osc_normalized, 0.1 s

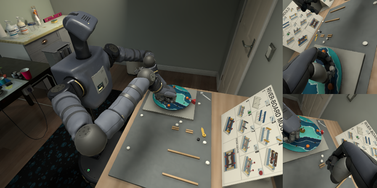R 507 -33 184, 0 0 -100, 76 65 0, 0, tips 21 44 80, 17 48 124, 6 44 75, -10 40 66, -23 39 60. L 422 130 80, 0 1 -100, -77 64 1, 8, tips 15 -36 124, 24 -59 124, 6 -58 124, -10 -42 56, -22 -42 51. Base. Camera 609 -623 742, -28 72 -64, 95 32 -5

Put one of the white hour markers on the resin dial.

[0.000, 0.000, 0.000, 0.000, 0.000, 0.000, 1.00, 0.000, 0.000, 0.000, 0.000, 0.000, 0.000, 0.000, 0.000, 0.000, 0.000, 0.000, 0.000, 0.000, 0.000, 0.000, 0.000, 0.001, -0.016, 0.000, 0.000, 0.000, 1.00, 0.000, 0.000, 0.000, 0.000, 0.000, 0.000, 0.000, 0.000, 0.000, 0.000, 0.000, 0.000, 0.000, 0.000, 0.000, 0.000, 0.000, 0.000]
